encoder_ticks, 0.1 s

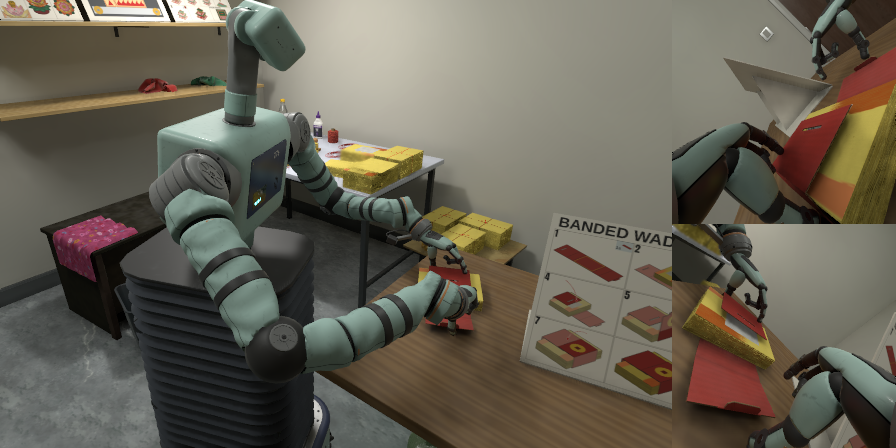R joints 52 42 -48 92 83 -40 -7, 563 -46 47, 19 31 -93, 47 81 36, 46, tips 13 -1 103, 13 78 104, 5 36 62. L joints 19 35 -21 114 34 -51 31, 529 161 31, 40 -19 -90, -81 37 -45, 49, tips 13 3 103, 13 -80 104, 5 -37 62. Torso joints 207. Base. Camera 493 -823 602, -24 87 -42, 96 27 1
2642,2524,1502,3091,2995,1589,1967,46,13,-1,103,13,78,104,5,36,62,2267,2451,1805,3344,2439,1472,2402,49,13,3,103,13,-80,104,5,-37,62,207,0,0,2048

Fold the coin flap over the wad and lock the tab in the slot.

2635,2518,1499,3084,2991,1597,1956,31,13,11,90,13,68,91,5,36,62,2311,2523,1766,3322,2547,1502,2351,48,13,2,104,13,-80,105,5,-37,62,207,0,0,2048
